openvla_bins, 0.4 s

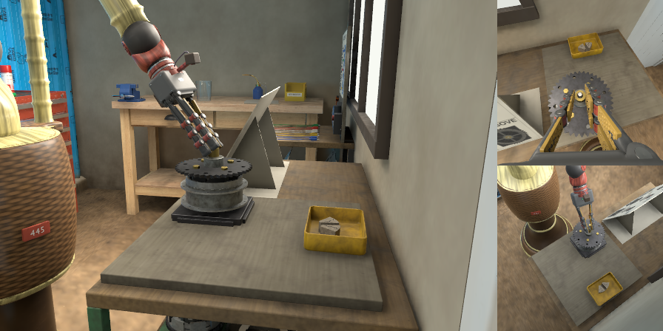R -82 -50 910, 56 83 -5, -40 22 -89, 22. Base. Camera 353, 0 -97 -25

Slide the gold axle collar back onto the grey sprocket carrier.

128 130 129 128 128 128 18 128 128 128
